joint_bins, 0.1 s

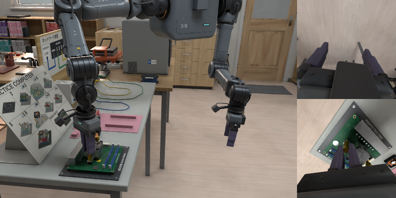R joints 14 90 -47 90 -57 0 -16, 304 -616 862, 0 0 -100, -96 -28 0, 16. L joints 1 -7 -28 90 -6 -91 84, 389 -17 779, 1 -12 -99, 77 -63 9, 94. Torso joints 478. Base. Camera 1086 -823 1360, -81 46 -37, 49 87 1

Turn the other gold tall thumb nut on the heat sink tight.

128 127 129 128 127 127 170 1 128 128 128 128 128 128 128 255 128 128 128 128
